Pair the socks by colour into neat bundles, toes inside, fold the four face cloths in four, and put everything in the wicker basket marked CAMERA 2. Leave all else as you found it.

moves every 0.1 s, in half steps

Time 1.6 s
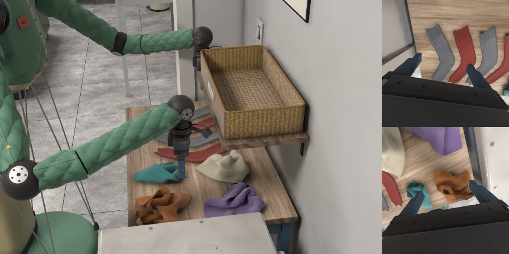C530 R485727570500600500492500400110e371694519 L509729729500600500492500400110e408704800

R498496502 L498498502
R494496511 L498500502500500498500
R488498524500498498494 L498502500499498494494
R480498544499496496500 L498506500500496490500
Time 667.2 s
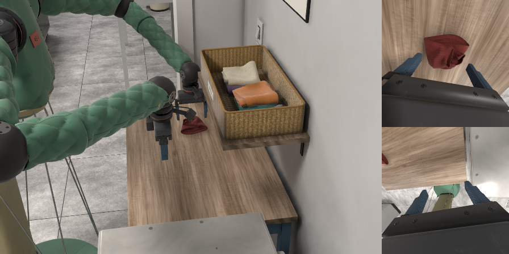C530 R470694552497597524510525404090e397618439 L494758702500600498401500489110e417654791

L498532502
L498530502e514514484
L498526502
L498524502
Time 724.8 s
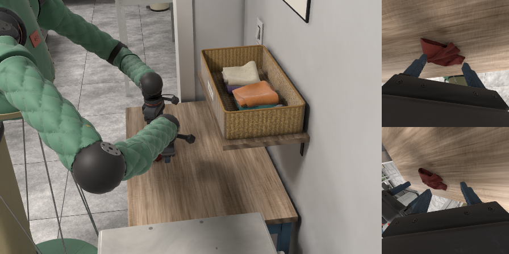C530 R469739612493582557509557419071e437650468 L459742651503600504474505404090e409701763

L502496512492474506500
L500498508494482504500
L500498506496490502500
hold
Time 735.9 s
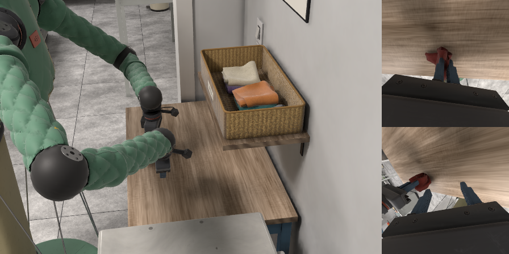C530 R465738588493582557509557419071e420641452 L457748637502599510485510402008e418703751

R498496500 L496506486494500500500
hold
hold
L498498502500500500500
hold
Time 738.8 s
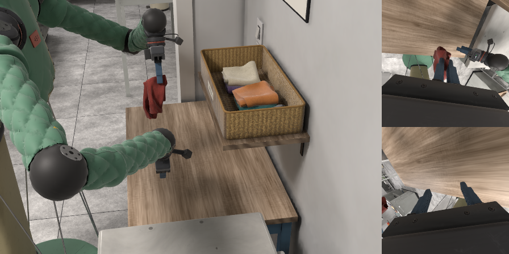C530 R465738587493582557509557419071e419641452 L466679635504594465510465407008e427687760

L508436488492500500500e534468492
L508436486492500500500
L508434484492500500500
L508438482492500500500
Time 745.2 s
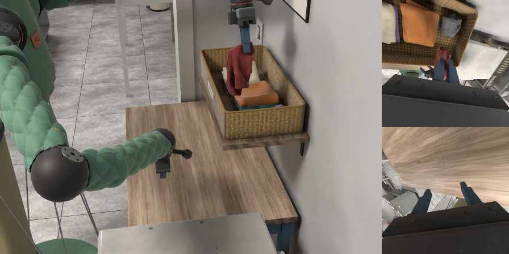C530 R465738587493582557509557419071e419641452 L536635587508597476510475404008e472595713

L496520500506500502500
L496536498510500504500
L498544496514500506500
L500544494516500506500
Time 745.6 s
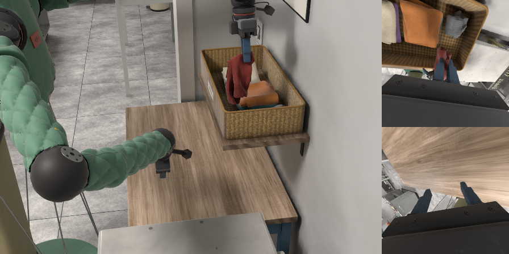C530 R465738587493582557509557419071e419641452 L537643586504598483511483402008e473597708

L498542494516500506500
L498538494514500504500
L496536494514500504500e506510446
L496530496512500502500
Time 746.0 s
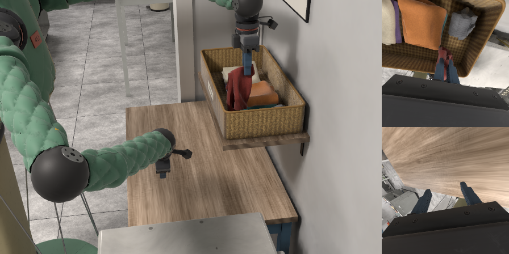C530 R465738587493582557509557419071e419641452 L537652584501600493511493401008e474599700

L496524494510500500500
L498524492510500500500
L500520490508500500500
L498520484508500500500
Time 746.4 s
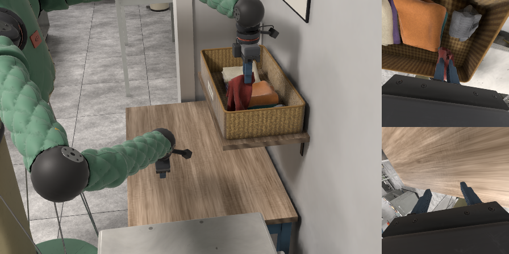C530 R465738587493582557509557419071e419641452 L537658582500600500511500401008e475600694

L500518480508500500500
L500516476510500502500
L498514476508500500500
L498512476506500500500
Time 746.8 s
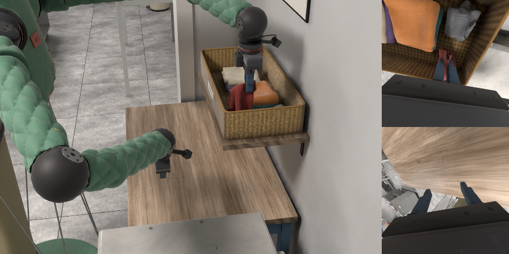C530 R465738587493582557509557419071e419641452 L537662576499600506511506401008e475601685

L500512478506500500500
L500512476e496510440
L500514476
L500510476502500500500
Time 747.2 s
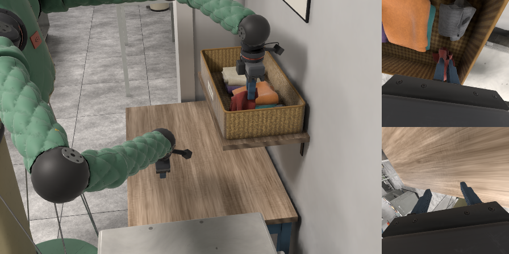C530 R465738587493582557509557419071e420641452 L538665570499600508511508401008e475602678

L500510476
L500510476
L498510476498500498500
L498510478496500498500
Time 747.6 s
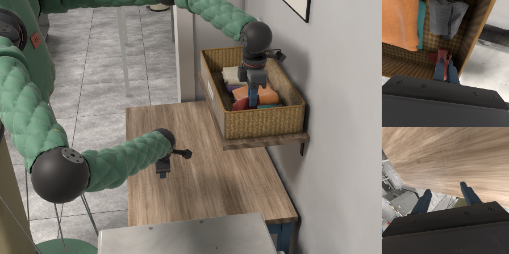C530 R465738587493582557509557419071e420641452 L539668565499600508511508401008e475604671

L500508480494500498500
L500506484494500500500
L498502490496500500500
L496500496
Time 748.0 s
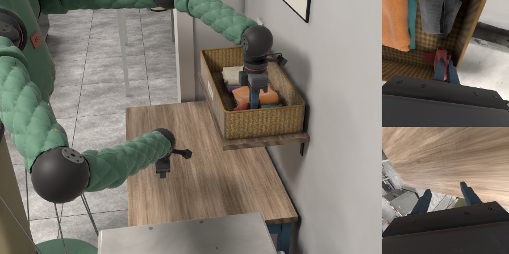C530 R465738587493582557509557419071e420641452 L539670561499600504511504401008e474607669

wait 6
L496494504
hold
hold
L496496506496500500500
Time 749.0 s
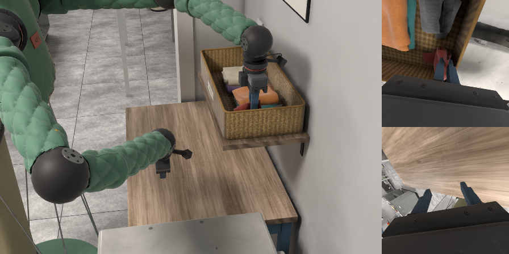C530 R465738587493582557509557419071e420641452 L539670561500600504511504401008e474607669

L496496510490500498500
L496498512484500498500
L496502516480500498500e504526530
L496504516476500498500e504532540
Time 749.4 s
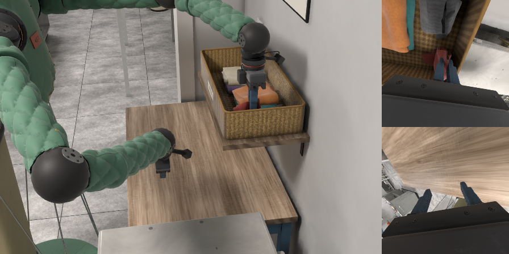C530 R465738588493582557509557419071e420641452 L539670563501600494511494401008e475609678

L496504516476500498500e502532542
Re502506502 L494506516478500498500e502538540
L494506518478500498500e500544538
L496506518478500498500e498542538
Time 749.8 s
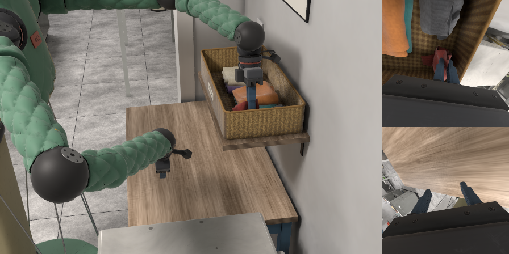C530 R465738587493582557509557419071e419641452 L538672566503597477510477403008e476615691

L496508522478500498500
L494512524478500498500
L494510524478500498500
L494514522478500498500
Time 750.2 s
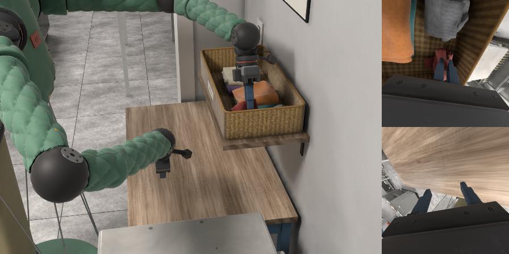C530 R465738587493582557509557419071e419641452 L538675571504592462510462408007e474623704

L496512520480500498500
L496514518482500498500
L494514518484500498500
L494516518484500498500
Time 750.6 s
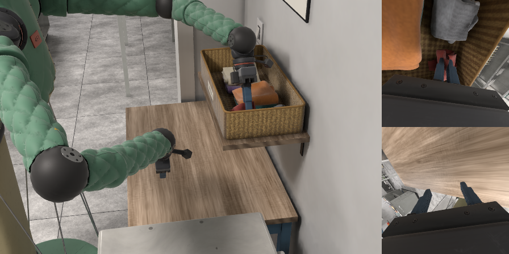C530 R465738587493582557509557419071e419641452 L537679574505587450509450414007e472631713

L496514518484500498500
L494514514486500498500
L496508510490500498500
L496504506
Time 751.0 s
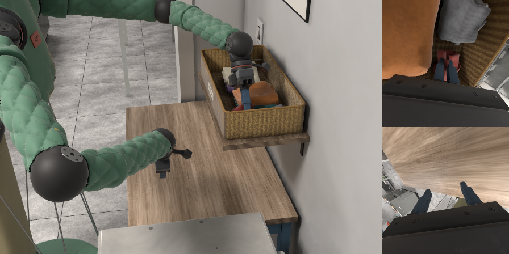C530 R465738588493582557509557419071e419641452 L537682577507581442509442419007e470638719

hold
hold
hold
hold
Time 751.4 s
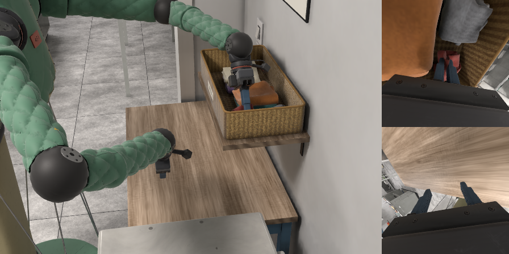C530 R465738587493582557509557419071e419641452 L537682577507581442509442419007e469638719

L496496502500500500507
hold
L496496502498500500510
L496494502498500500504e504500486
L498494502500500500504e504500484
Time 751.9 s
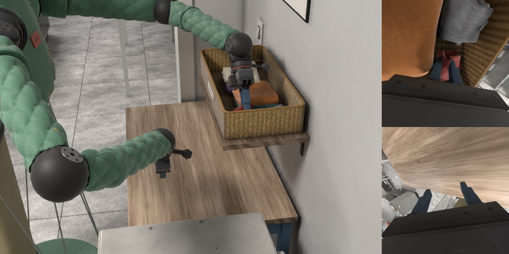C530 R465738587493582557509557419071e419641452 L537682577506581442509441420017e469638720

Le504502482
L496496502
hold
L498496502500500500509
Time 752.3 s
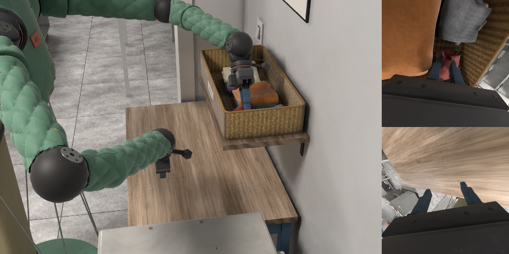C530 R465738587493582557509557419071e419641452 L537682577506581442509442419021e470637719

L498494502
L496490504
L496488506
L496484510502500500503
